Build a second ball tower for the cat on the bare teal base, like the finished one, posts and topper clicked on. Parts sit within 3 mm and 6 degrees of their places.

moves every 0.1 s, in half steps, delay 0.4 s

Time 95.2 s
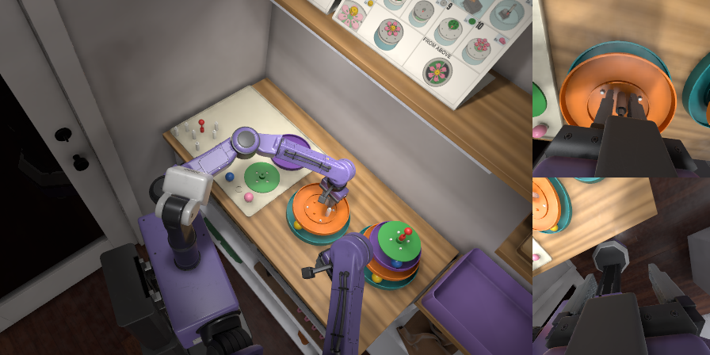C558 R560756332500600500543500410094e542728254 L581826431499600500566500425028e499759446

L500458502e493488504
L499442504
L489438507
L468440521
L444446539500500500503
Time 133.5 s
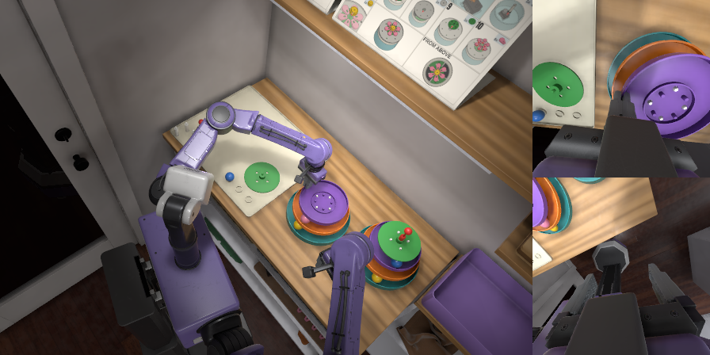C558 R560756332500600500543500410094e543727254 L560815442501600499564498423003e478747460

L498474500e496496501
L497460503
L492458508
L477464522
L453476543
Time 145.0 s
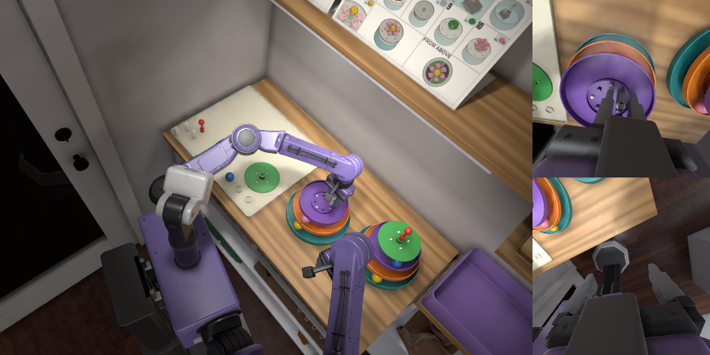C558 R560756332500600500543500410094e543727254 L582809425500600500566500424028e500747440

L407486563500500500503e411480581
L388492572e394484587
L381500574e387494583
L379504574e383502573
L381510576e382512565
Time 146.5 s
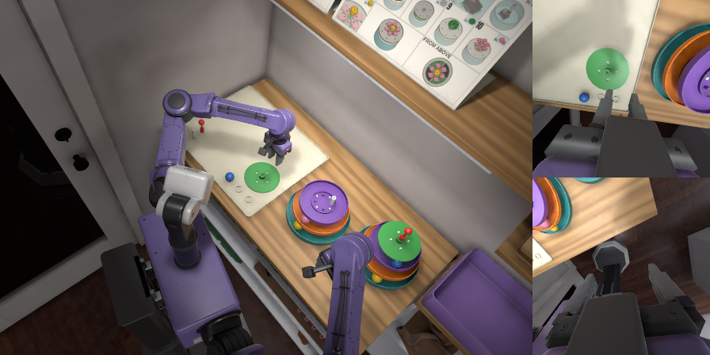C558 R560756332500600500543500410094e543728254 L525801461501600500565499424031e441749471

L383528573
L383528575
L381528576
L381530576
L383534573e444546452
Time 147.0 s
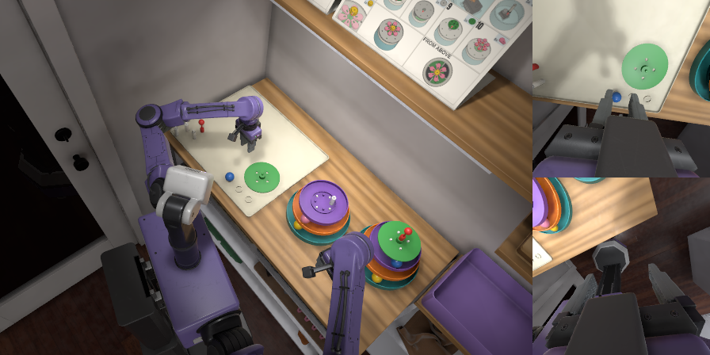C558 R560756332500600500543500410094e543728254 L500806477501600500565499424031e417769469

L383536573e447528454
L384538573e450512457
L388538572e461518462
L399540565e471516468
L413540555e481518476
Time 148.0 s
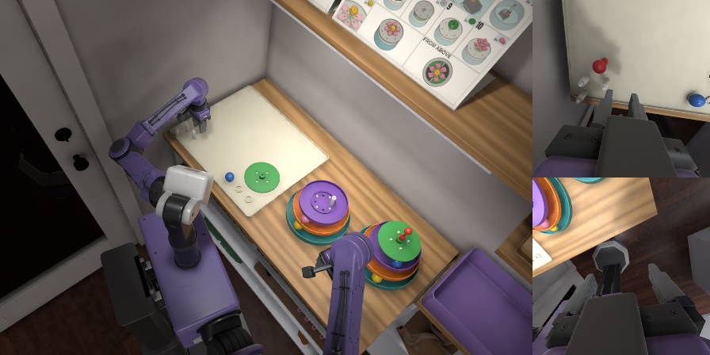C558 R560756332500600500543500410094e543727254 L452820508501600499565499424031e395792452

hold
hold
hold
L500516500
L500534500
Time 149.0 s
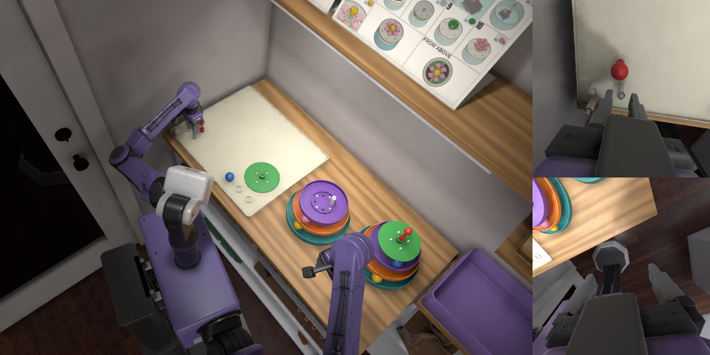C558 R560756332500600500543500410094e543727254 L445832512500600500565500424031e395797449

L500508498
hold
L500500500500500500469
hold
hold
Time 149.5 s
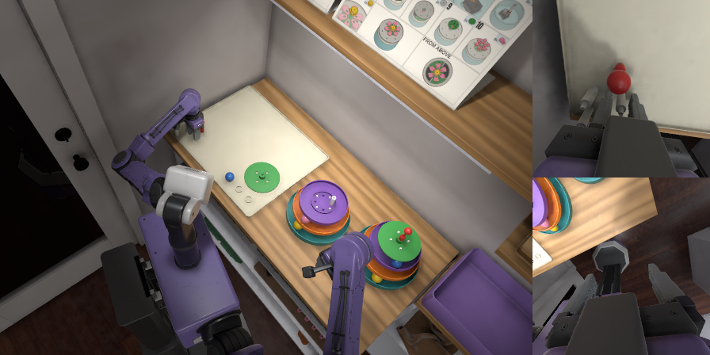C558 R560756332500600500543500410094e543727254 L445840512500600500565500424031e396803447

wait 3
L500490500
L502480500
L505466497
L514458488
L536450472e497474513
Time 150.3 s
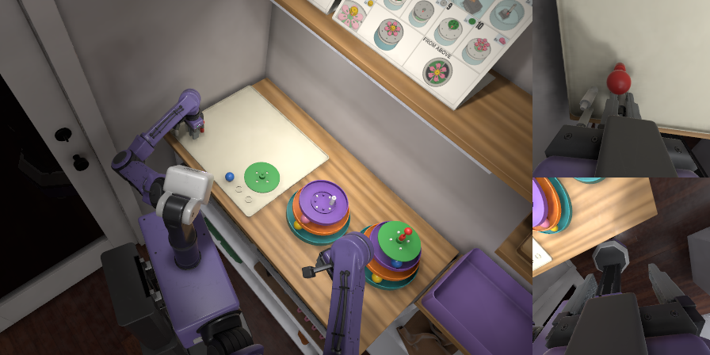C558 R560756332500600500543500410094e543727254 L445840512500600500565500424015e396803447

L562448453e501468518
L584448439e505462526
L598450430e510454532
L604454424
L606458421
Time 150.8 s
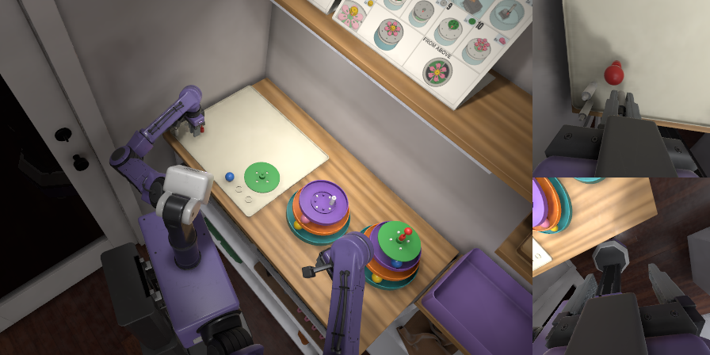C558 R560756332500600500543500410094e543727254 L448833510500600500565500424015e395799448

L606462421
L608464421
L608466421
L607466419
L607468419
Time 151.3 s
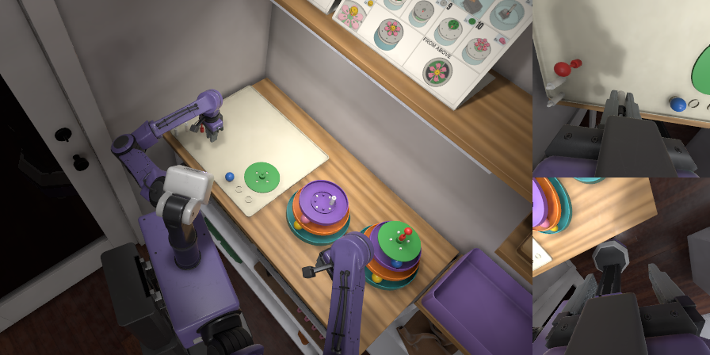C558 R560756332500600500543500410094e543727254 L468822496500600500565501424015e398789455

L609468418
L610470420
L610472420
L610474420
L610474420
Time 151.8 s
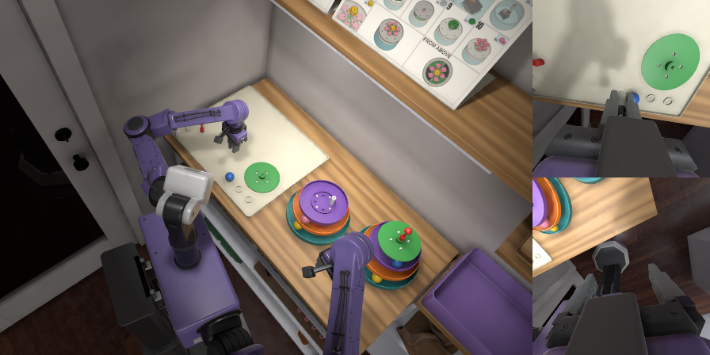C558 R560756332500600500543500410094e543727254 L491815478499600500565501424015e410776466

L612474420
L612474420
L611476418
L611478418
L611480418e621460463
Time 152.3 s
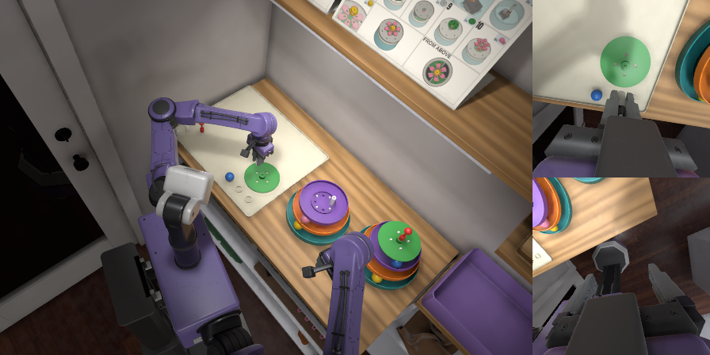C558 R560756332500600500543500410094e543727254 L515809461499600500565501424015e433759472

L612482420e619470455
L614484419e617480447
L612486420e614482438
L608490421e606488432
L601494427e598496430
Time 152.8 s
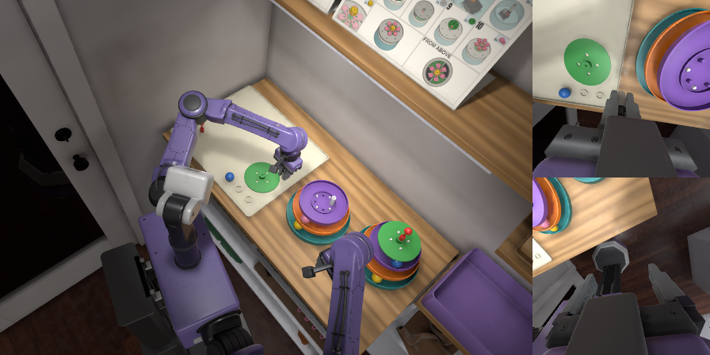C558 R560756332500600500543500410094e543727254 L539804443499600500565501424015e459745467

L587502438e583506436
L572506451e567510446
L551514466
L535518477
L520524489
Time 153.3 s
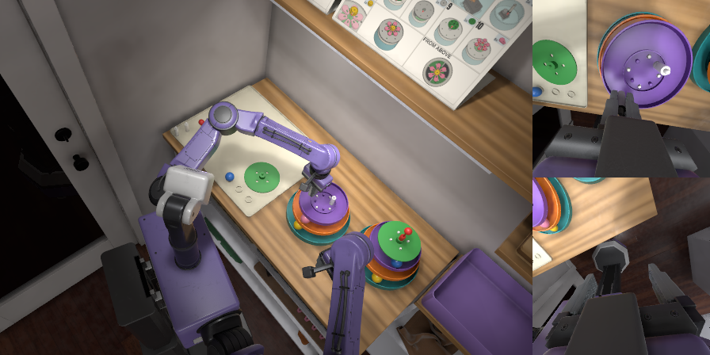C558 R560756332500600500543500410094e543727254 L562801426499600500566501424015e484742454

L509526496
L502522501
hold
hold
L500500500
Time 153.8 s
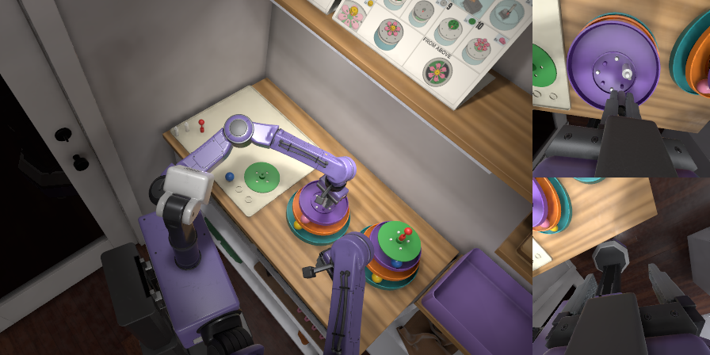C558 R560756332500600500543500410094e543727254 L574804418500600500566500424015e495744445

hold
hold
L498508500
L499516502
L499520502
L500518502
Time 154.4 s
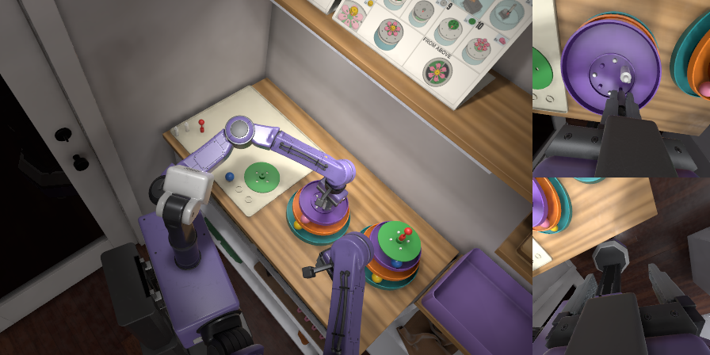C558 R560756332500600500543500410094e543727254 L574807418500600500566500424015e495745445

L500518500
L498518500
L498520500e501514506
L500520500e501516506
L500524500
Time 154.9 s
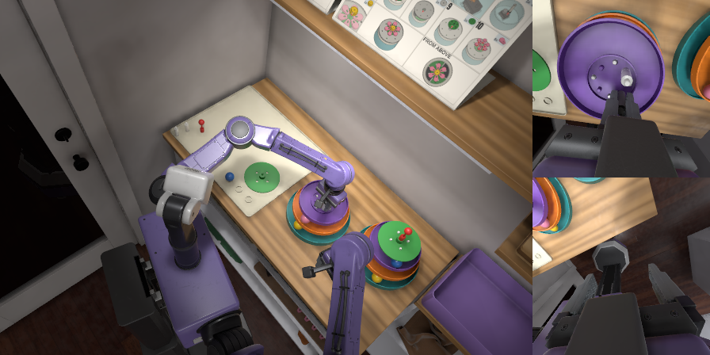C558 R560756332500600500543500410094e543727254 L574811418500600500566500424015e495746446

L500530500
hold
L500530500
hold
hold
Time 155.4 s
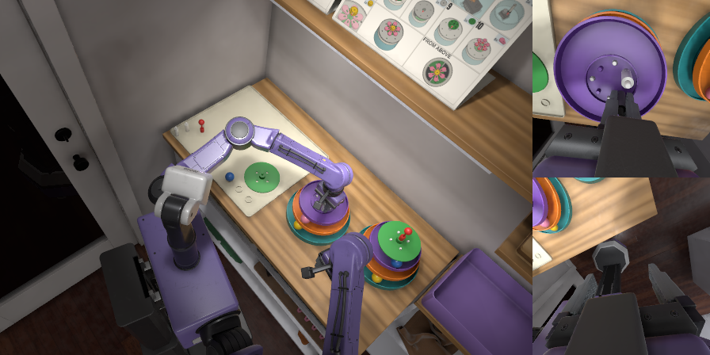C558 R559756332500600500543500410094e543727254 L574812418501600500566499425015e495748447

L500514500
L500502500499500502513
L500500500
hold
hold
L498492499
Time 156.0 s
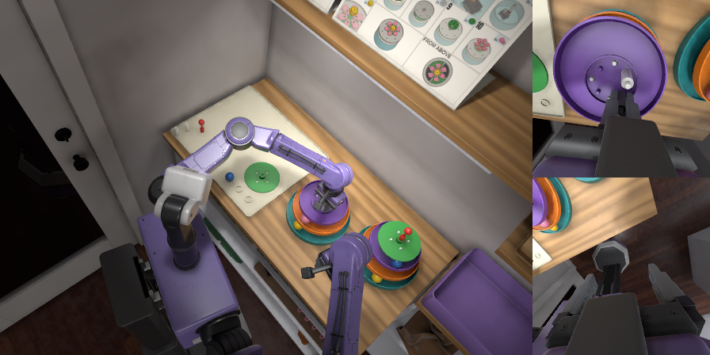C558 R559756332500600500543500410094e543727254 L574813418501600500566500425015e495748446

L498476500
L500456502
L500440502e494478493
L496434501e492476494
L484444510502498500500e481478507
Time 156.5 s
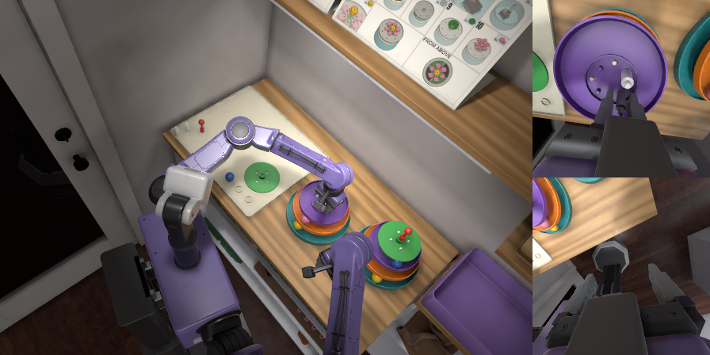C558 R560756332500600500543500410094e543727254 L574812418500600500566500425028e495747446

L465456525502494500500
L438474547502486500500
L414482567504480501503e418478560
L397492580504474501500e401486567
L391498584504472501500e393492565
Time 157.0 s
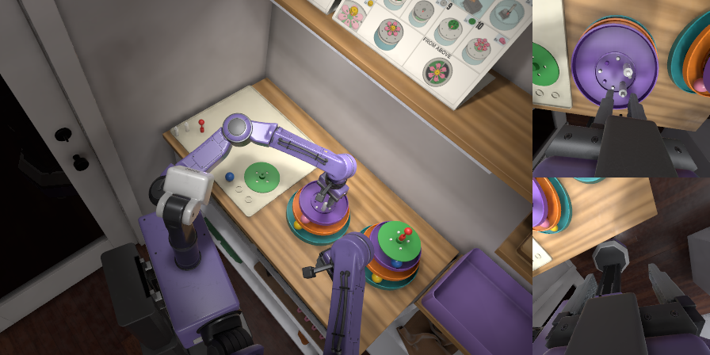C558 R560756332500600500543500410094e542727254 L572800419500600500566500425028e493743446

L387506585504468501500e387500560
L389508584506466500500e387506552
L388510586507464502500e386516546
L388512586507464502500e386524537
L388514586507462502500e385536534
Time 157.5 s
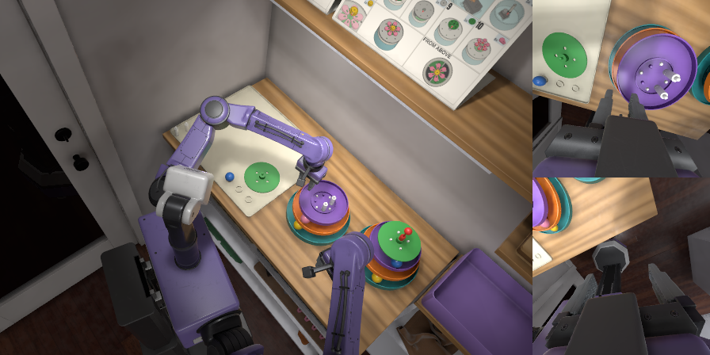C558 R560756332500600500544500410094e543728254 L553797434501600503578501437031e475739458

L387514585506460500500
L387516585506460500500
L387516585508458500500
L387518585509458502500
L389520584509458502500
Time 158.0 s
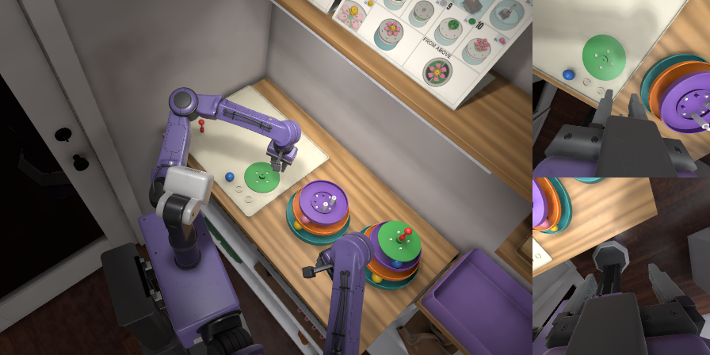C558 R560756332500600500543500410094e543728254 L529799453500600508592503461031e450742468

L389522584507458502500
L389524584507458502500
L389524584507458502500e431612472
L389524584509460502500e433586463
L387524585509460502500e431556458
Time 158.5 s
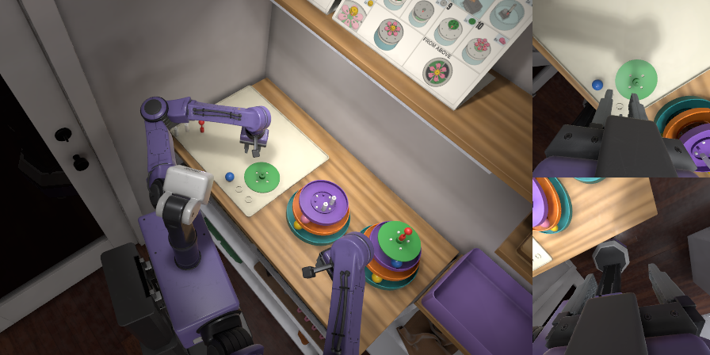C558 R560756332500600500543500410094e543727254 L504803471497599512600504491031e425758471

L386524585509460502500e430538454
L386526585507460502500e437524454
L386528585507462502500e441512455
L387530585507464502500e448508458
L387532585509464502500
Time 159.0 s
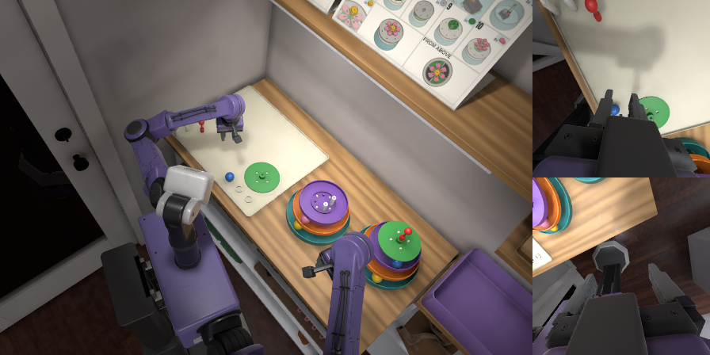C558 R560756332500600500543500410094e543728254 L480808489494599515598503521031e408781464

L389534582509468502500
L394536579507470502500
L406538569504474501500
L420538560504478501500
L439536544504486501500e499528488
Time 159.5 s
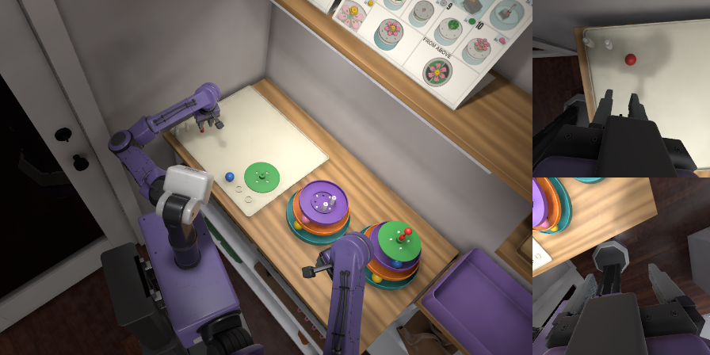C558 R560756332500600500543500410094e543727254 L456814507489598518588502548031e396785455

L457534532502490501500e502526491
L474534519
L488530509
L497520503
hold
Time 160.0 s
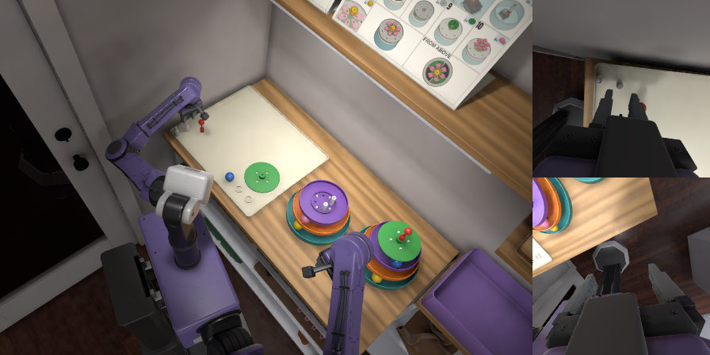C558 R560756332500600500543500410094e543727254 L438822521485597518579500562031e393791450

L500502500
hold
hold
L500518500
L500534500
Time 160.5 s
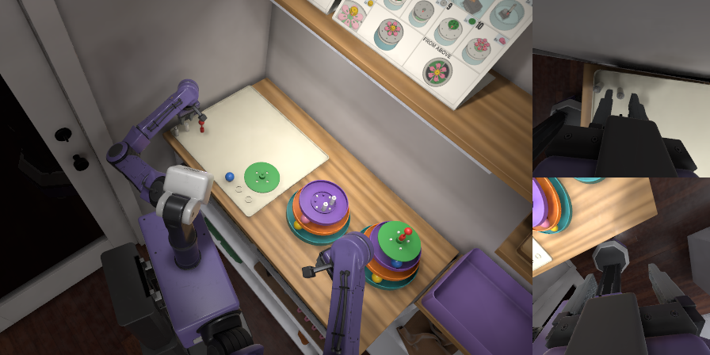C558 R560756332500600500543500410094e543727254 L436827522485597518578500563031e393794449

L500550500
L500554500e501522487
L500548500
L500536500502500500500
L500520500
hold
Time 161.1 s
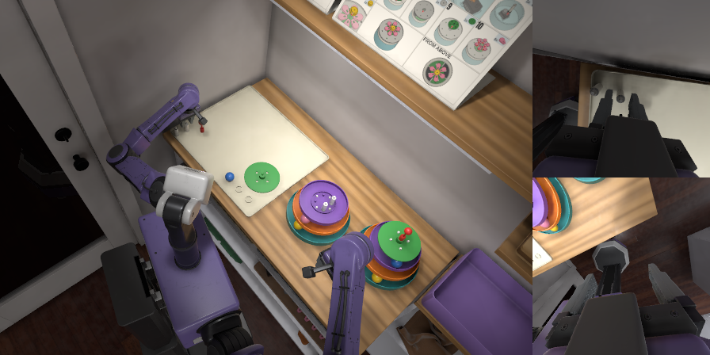C558 R560756332500600500543500410094e543727254 L436833522485597518578501563031e393796448

hold
L500498500500500500469
hold
hold
hold
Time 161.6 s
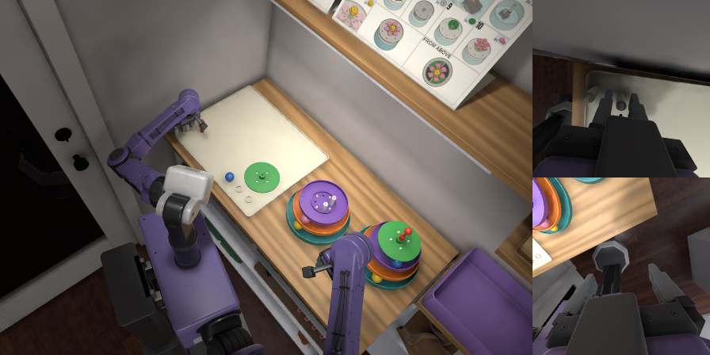C558 R560756332500600500543500410094e543727254 L436839522485597519578500563031e393798446

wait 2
L500490500
L500476500
L500452500
L501432498e502480514
L507422496e502476516
L519422493500502500500e505472521
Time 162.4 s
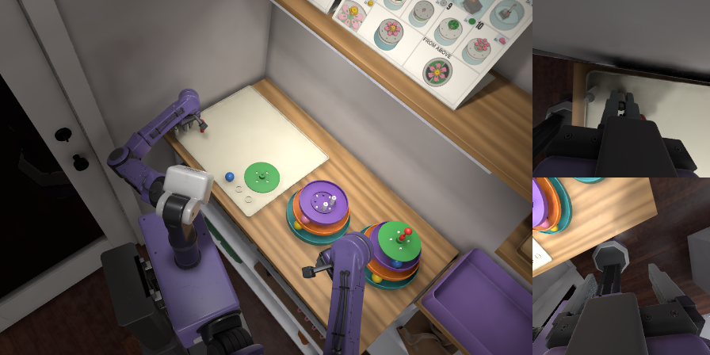C558 R560756332500600500543500410094e543727254 L436839523485597519578500563015e393798447

L547424484500504500500
L576426472500506500500
L600432462498508500500
L614440454498508500500
L621450450498508500500
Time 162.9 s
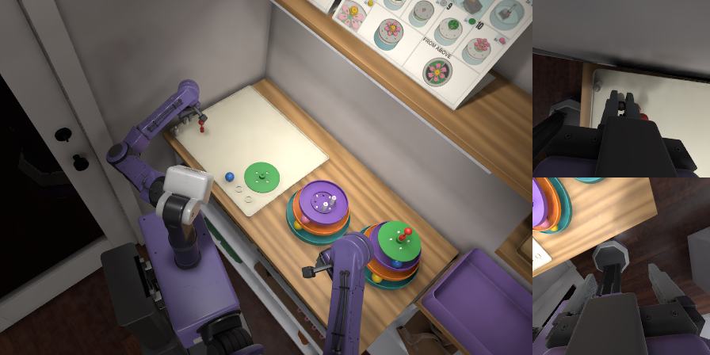C558 R560756332500600500543500410094e543727254 L437825522485597519578500563015e394794449

L625458447500510500500
L624464445500510500500
L623468442500510498500
L623472440500510498500
L622474436500512498500
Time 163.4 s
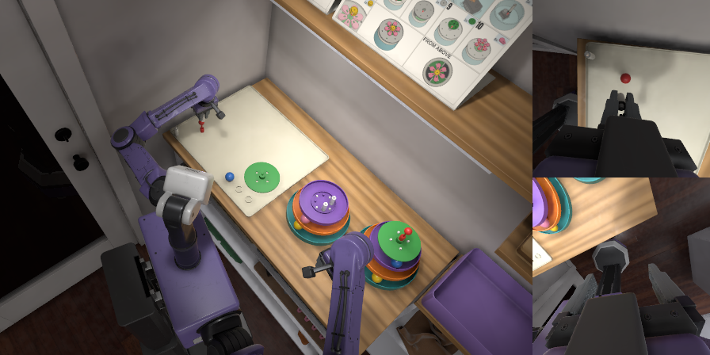C558 R560756332500600500543500410094e542728254 L458811514485597520581500559015e399782458

L621476434500512498500
L621478432500512500500
L620482430500512500500
L620484428500512498500
L619484426500512498500
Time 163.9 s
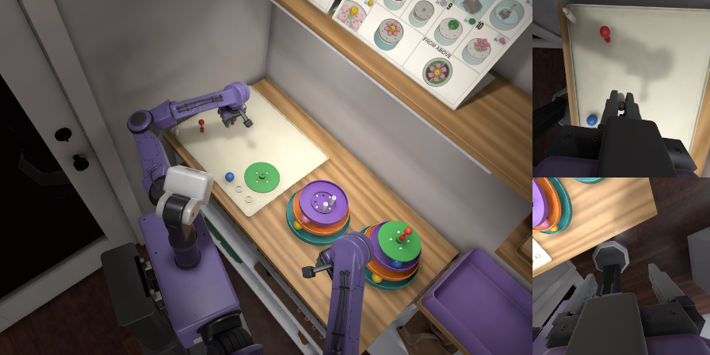C558 R560756332500600500543500410094e542728254 L488803500487597521586500551015e418769469

L619486424500512498500
L616488421500512498500e605444492
L616490419500512498500e604432480
L613492417500510498500e605422465
L613492415500510498500e605420452
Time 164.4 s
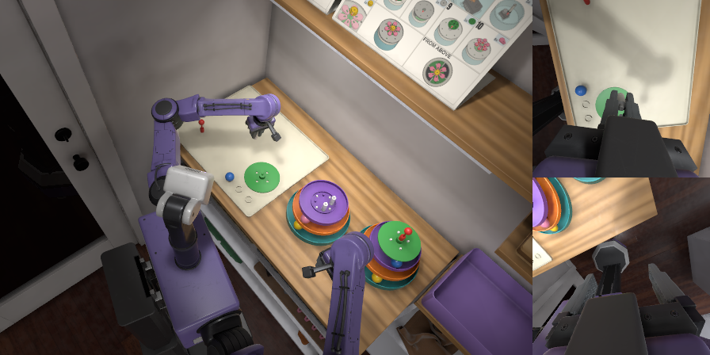C558 R560756332500600500543500410094e542728254 L512800486489597522590501544015e435760473

L610494414500510498500e605428442
L608496413501512498500
L607500411501510498500
L605502409500510498500e603476426
L601506410500508498500
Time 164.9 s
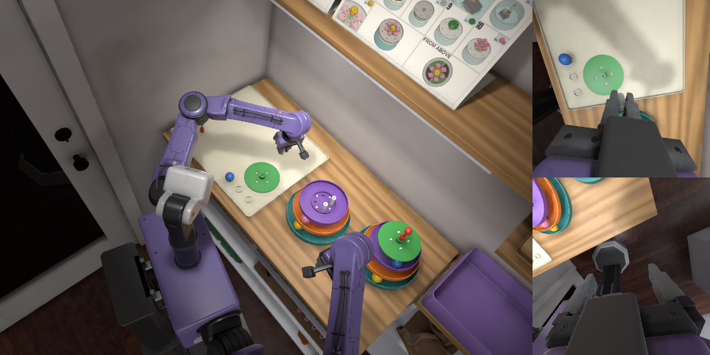C558 R560756332500600500543500410094e543727254 L539798466490597522593501536015e464742465

L594510416500508498500
L580514426500508498500
L567518438e561520447
L546522455499504496500e543522466
L532526471e528522480
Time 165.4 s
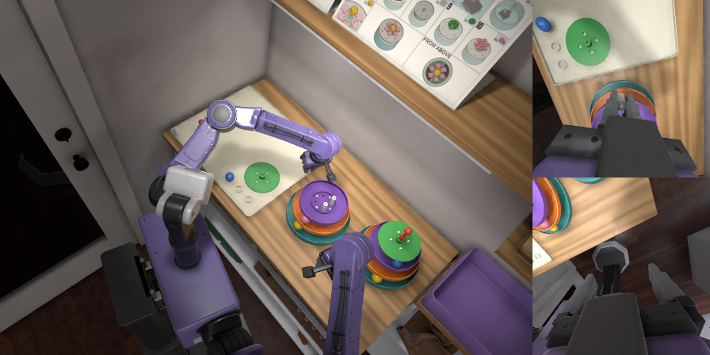C558 R560756332500600500543500410094e543727254 L560798448491597523595501530015e483737452

L515528488501502498500
L507526496
L502520500
L500512500
hold
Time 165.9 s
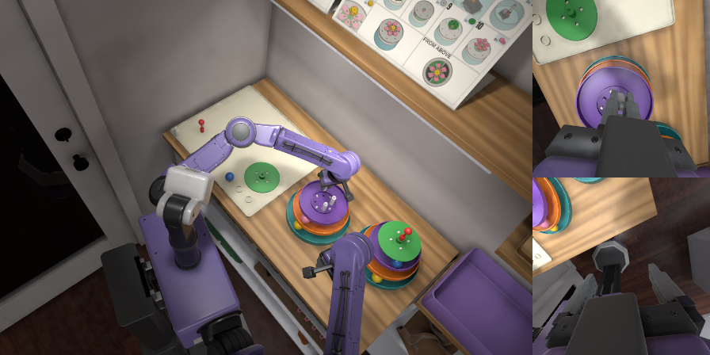C558 R560756332500600500543500410094e543727254 L574803434493597523597500526015e497741440

hold
hold
L500508500
L500516500
L500520500
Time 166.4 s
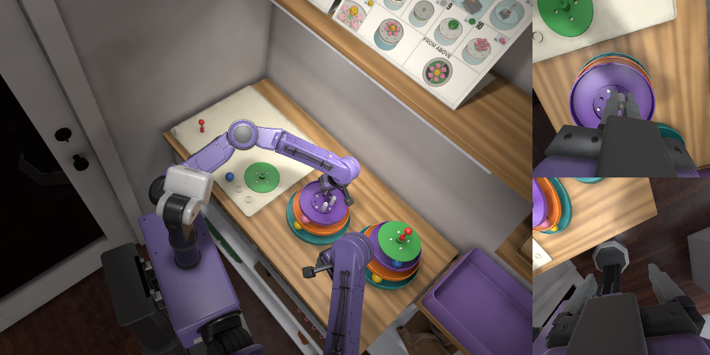C558 R560756332500600500543500410094e543727254 L575807434494597524597500526015e497742440

L500520500
L500518500
L500518500
L500518500
L500520500
L500524500e501514506
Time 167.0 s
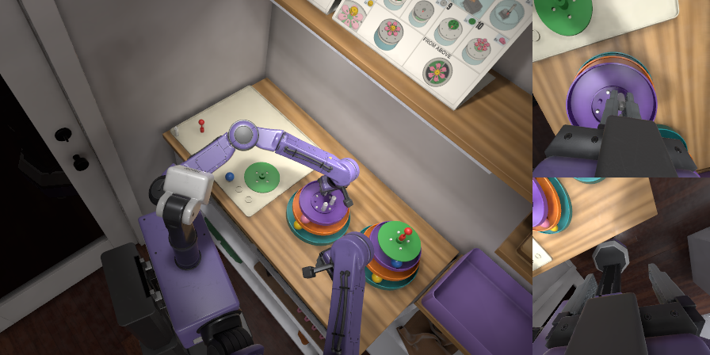C558 R560756332500600500543500410094e543727254 L575809434494597524597500526015e498743441

L500530500e502518508
L500530500
L500530500
hold
hold
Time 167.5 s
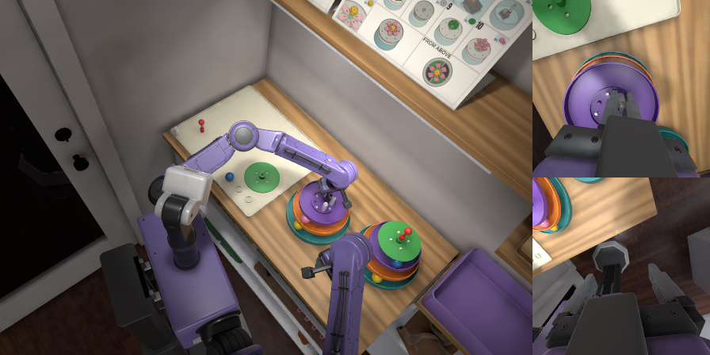C558 R559756332500600500543500410094e543727254 L575811434495597525597499526015e498744441

L500516500
L500502500499500502513
L500500500
L500494502498500500500
hold
L498492499
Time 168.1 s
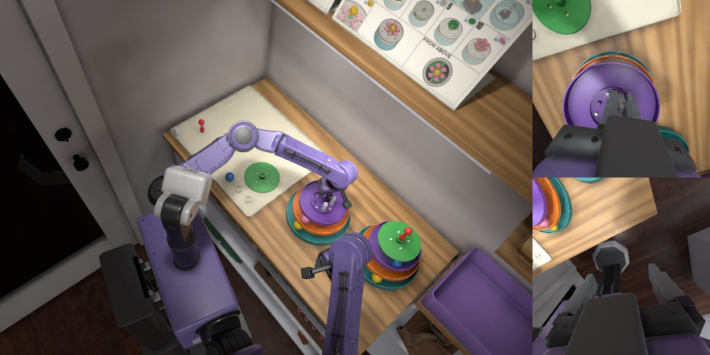C558 R559756332500600500543500410094e543728254 L575812433494597524597499526017e498745441

L500478500
L502460501
L499446502
L492440502e488478501
L470444514500498500500e470468514
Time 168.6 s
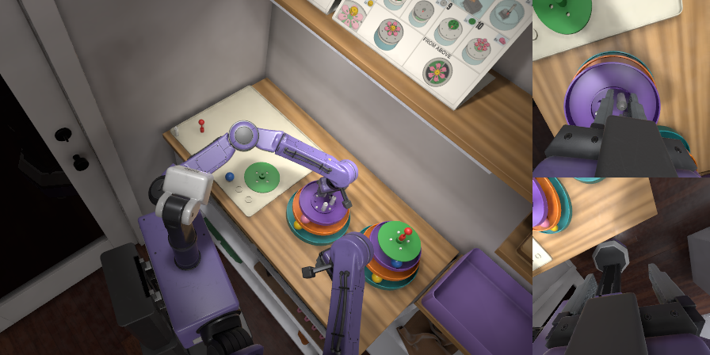C558 R559756332500600500543500410094e543727254 L574811433494597523597500526028e498744441

L449452527500496500500e451456525
L419466547500494500500e423440536
L404476553500494500500e411438539
L424488542e431440512
Le466440473
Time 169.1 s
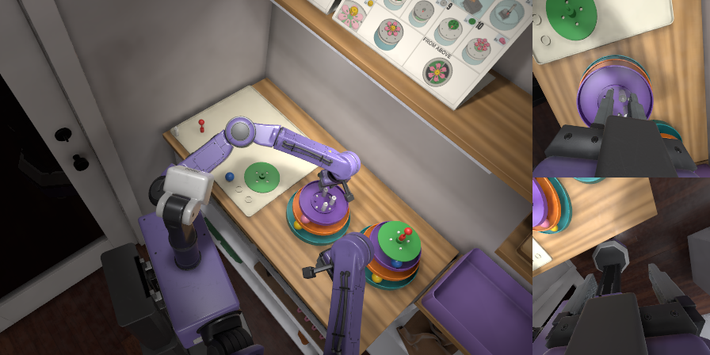C558 R560756332500600500543500410094e543727254 L572800435494597523597500526028e495739441

L489500505e495440439
Le505442424
Le508448419
Le511456415
Le513462412
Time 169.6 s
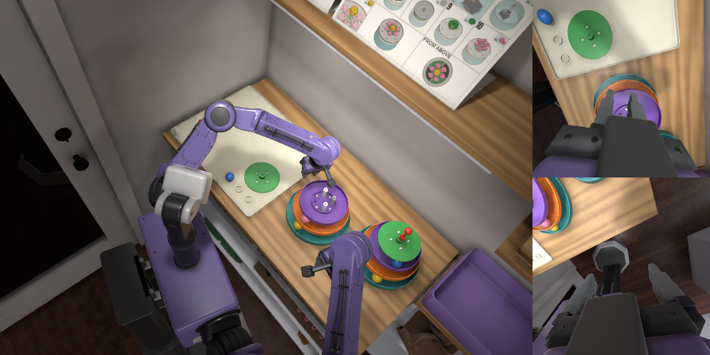C558 R559756332500600500543500410094e543727254 L558796443493597523596500529028e481724442

Le516470409
L495500503500500500503e512476417
L460500521500496500500e483472449
L420498543500494500500
L390500561500492500500
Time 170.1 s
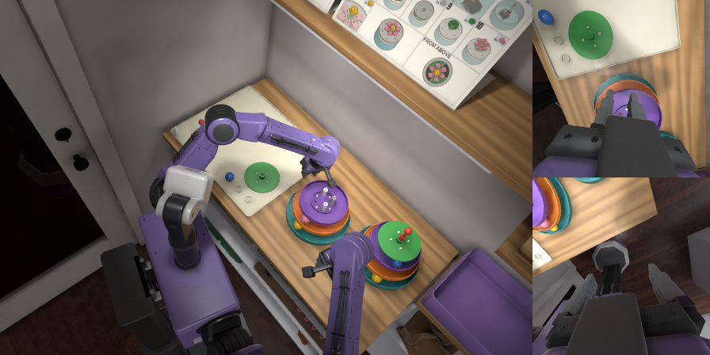C558 R559756332500600500543500410094e543728254 L558796443493597523596500529028e482715428

L379504568500492500500
L379508566500490500500
L382510565500490502500e420476525
L384512563500490502500e422482526
L384514563500490502500e427486521
